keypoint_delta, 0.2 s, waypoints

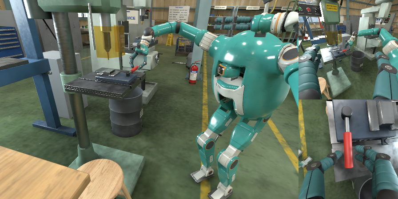R -80 289 1071, -34 87 -35, -91 -21 36, 31, tips 0 -24 145, 12 24 146, -12 24 146. L 303 12 686, -67 7 74, 74 5 67, 126, tips 0 75 145, 12 -74 147, -12 -74 147. Camera 1241, 1 44 90, 100 -3 0

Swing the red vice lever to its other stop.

R499503499488498504511503495t500504500i500491500m500491500
